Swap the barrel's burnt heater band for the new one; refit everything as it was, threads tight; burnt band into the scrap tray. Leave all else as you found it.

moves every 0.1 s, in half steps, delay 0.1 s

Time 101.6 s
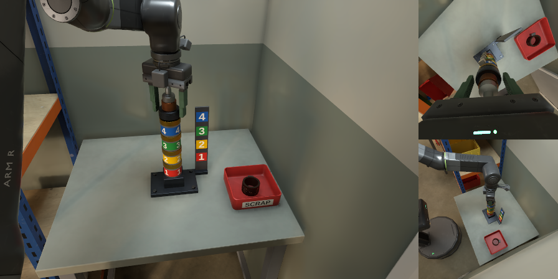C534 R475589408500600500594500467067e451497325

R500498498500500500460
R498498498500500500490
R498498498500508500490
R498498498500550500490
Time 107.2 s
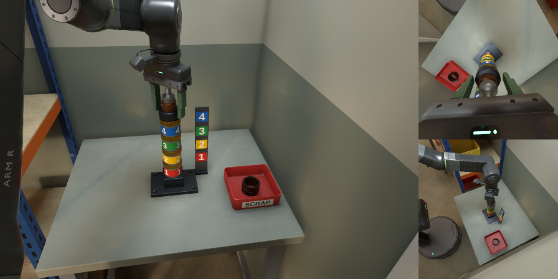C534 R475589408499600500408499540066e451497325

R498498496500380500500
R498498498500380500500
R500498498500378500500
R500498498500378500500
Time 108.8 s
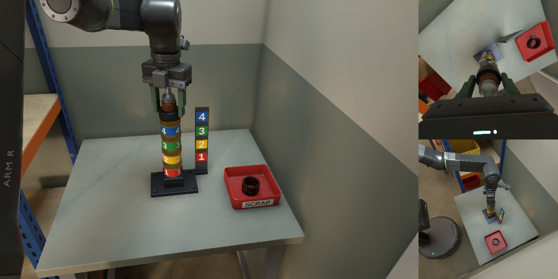C534 R475589408500600500595500469056e451497325

R498498498500500500490
R498498498500510500490
R498498498500550500500
R498498498500594500500
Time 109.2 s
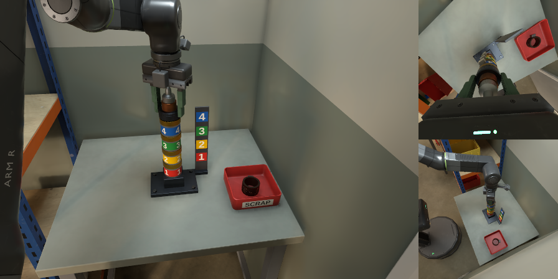C534 R475589408500600500593500463056e451497325

R498498498500616500500
R498498498500622500500
R498498498500622500500
R498498498500620500500
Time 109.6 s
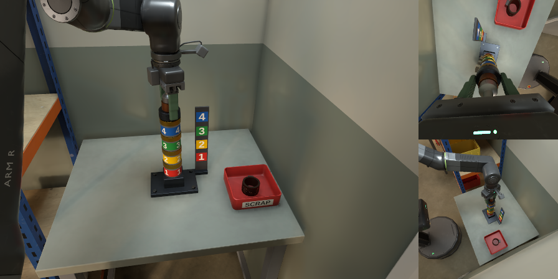C534 R475589408500600500533500406056e451497325

R498498498500620500500
R498498498500622500500
R498498498500622500500
R498498498500622500500
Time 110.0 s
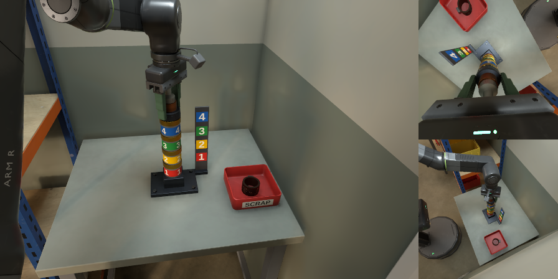C534 R475590408500600500447500415056e451497325

R498498498500620500500
R498498498500620500500
R498498498500622500500
R498498498500622500500
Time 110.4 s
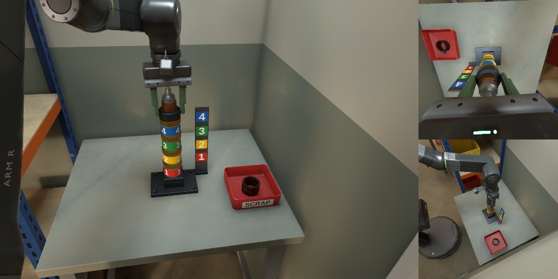C534 R475590408500600500401500488056e451497325

R498498498500620502500
R498498498500620502500
R498498498500622502500
R498498498500622502500
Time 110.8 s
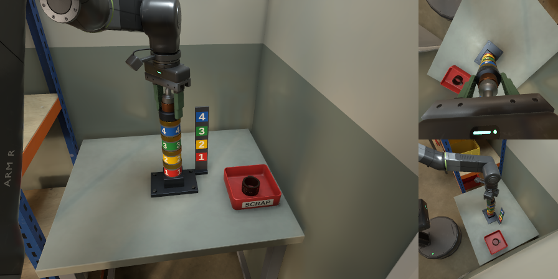C534 R475590408500600500429500570056e451497325

R498498498500622500500
R498498498500622500500
R498498498500620500500
R498498498500620500500
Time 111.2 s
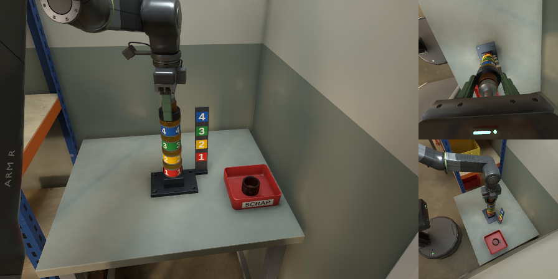C534 R475590408500600500511500599056e451497325

R498498498500622500500
R498498498500622500500
R498498498500620500500
R498498498500612500500
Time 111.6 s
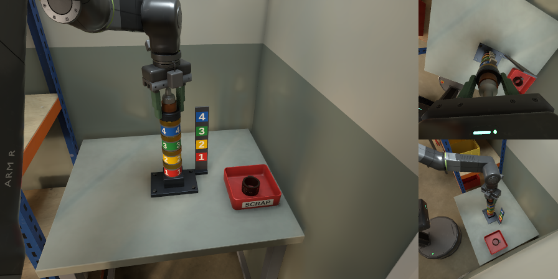C534 R475590408500600500584500554056e451497325

R498498498500572500500
hold
R498498498500504500500
hold
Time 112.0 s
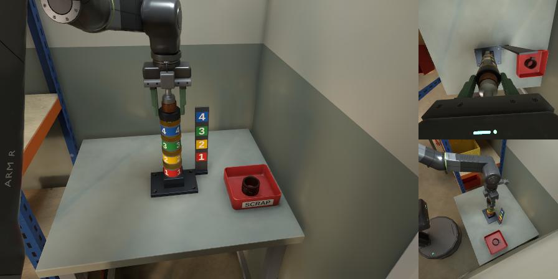C534 R475590408500600500599500514056e451497325

R498498498500500500511
hold
R498500498
hold
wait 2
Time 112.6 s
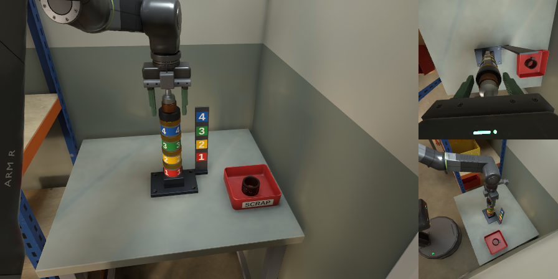C534 R475590408500600500599500514067e451497325

R500498498502492500500
R500498498502452500500
R500498498500408500500
R500498498500388500500
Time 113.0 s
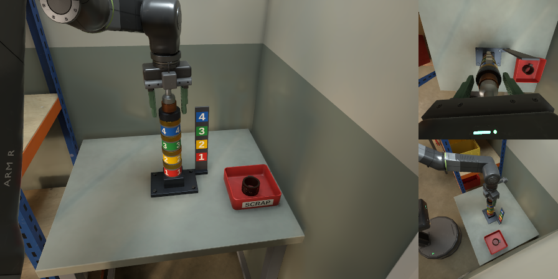C534 R475590408500600500593500537067e451497325

R500498498500384500500
R500498496500384500500
R498498498500382500500
R498498498500382500500
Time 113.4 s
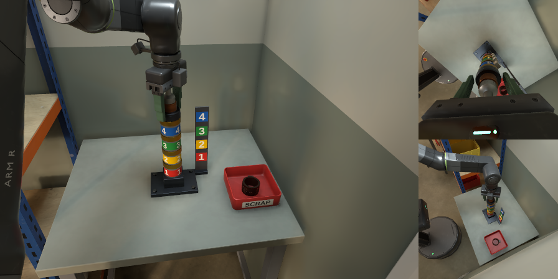C534 R475590408500600500533500594067e451497325

R500498498502384500500
R500498498502384500500
R500498498500382500500
R498498498500382500500
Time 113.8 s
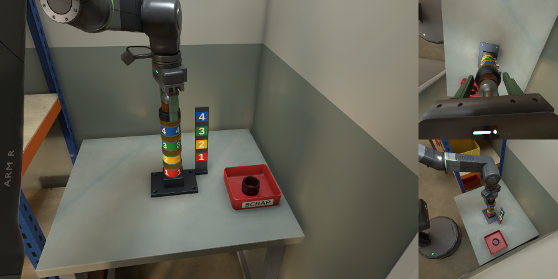C534 R475590408500600500449500586067e451497325

R498498498500384500500
R500498498500384500500
R500498498500390500460
R500500498500430500460
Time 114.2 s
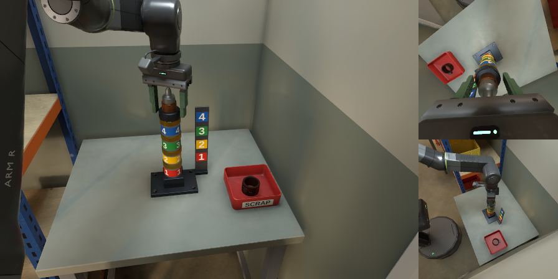C534 R475590408499600500402500518067e451497325

R500498496502476500460
hold
R498498498500500500460
R498498498500500498490
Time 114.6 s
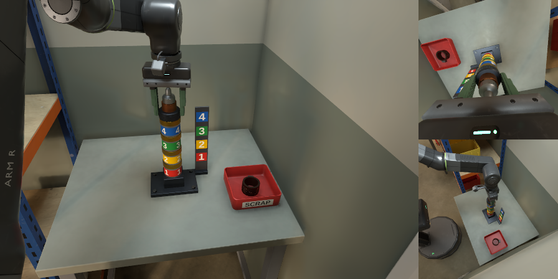C534 R475590408499600500400499497055e452497325

R498498498500508500490
R498498498500546500490
R498498498500586500500
R498498498500606500500
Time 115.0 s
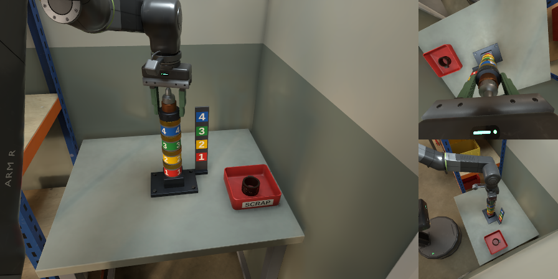C534 R475590408500600500402500520055e451497325

R498498498500610500500
R498498498500610500500
R498498498500610500500
R498498498500610500500
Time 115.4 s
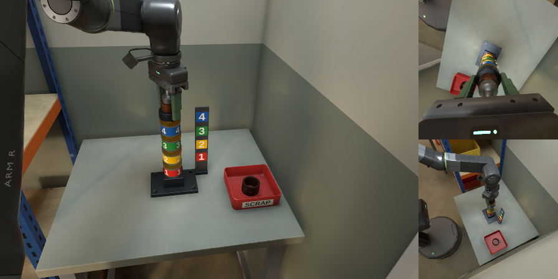C534 R475590408500600500447500585055e451497325

R498498498500608500500
R498498498500600500500
R498498498500590500500
R496498498500578502500
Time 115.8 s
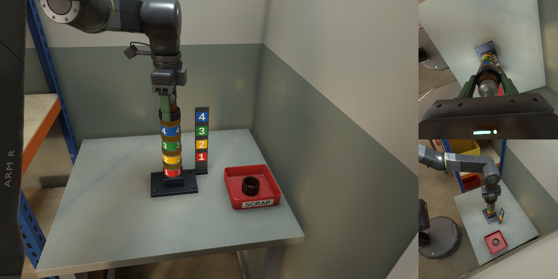C534 R475590408500600500520500598055e451497325

R496498498500568502500
R498498498500556500500
R498498498500544500500
R498498498500528500500
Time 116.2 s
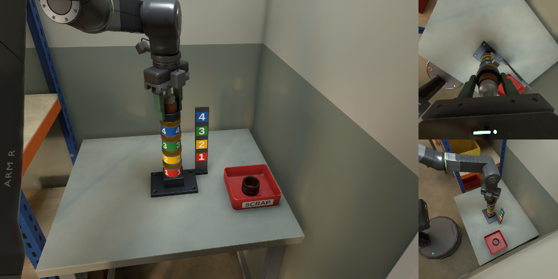C534 R475590408500600500560500580056e451497325

hold
hold
R498498498500506500516
hold
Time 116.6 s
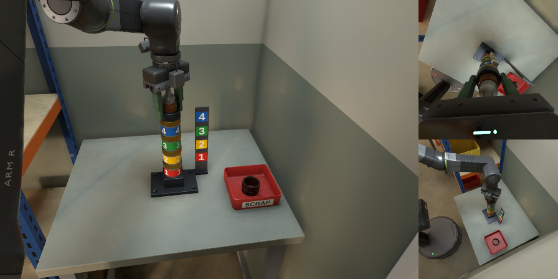C534 R475590408500600500565500576056e451497325

hold
hold
hold
R500498498
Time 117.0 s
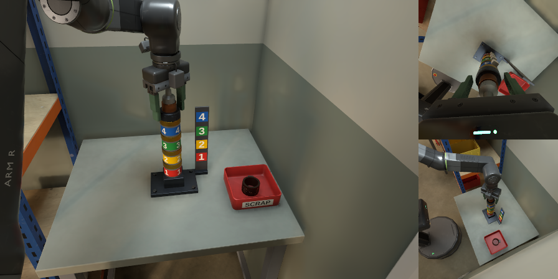C534 R475590408500600500567500575072e451497325

R500492498500500500538
R500470498
R500442496
R500418494
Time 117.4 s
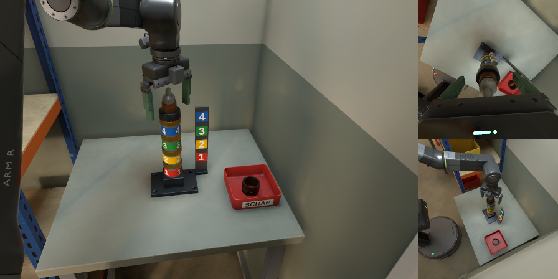C534 R475586408500600500567500575110e451497324

R498406492500496500500
R494406474500484500500
R489416451500468500500
R486430429500454500500
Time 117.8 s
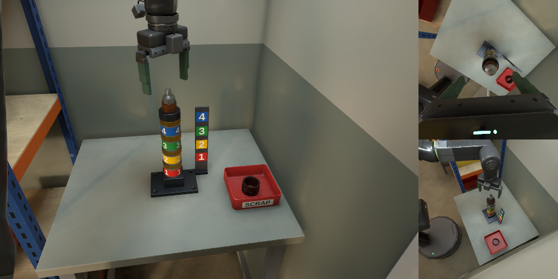C534 R475567405500600500560500580110e451492318

R483444419500446500500
R486458429500452500500
R489470445500464500500
R494486468498480500500
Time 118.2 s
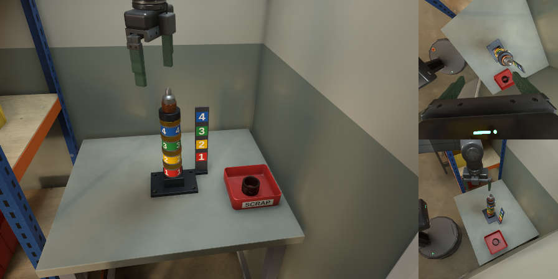C534 R472556389500600501529499596110e449482302

hold
hold
R500498498500500500500
hold
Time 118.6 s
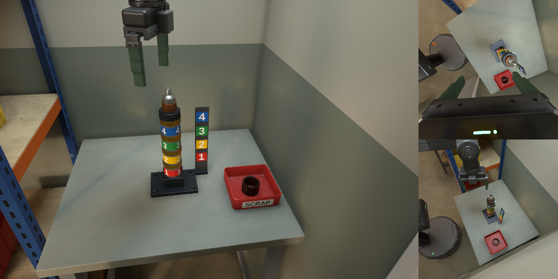C534 R471555387500600500523500597110e448480299

hold
hold
hold
hold
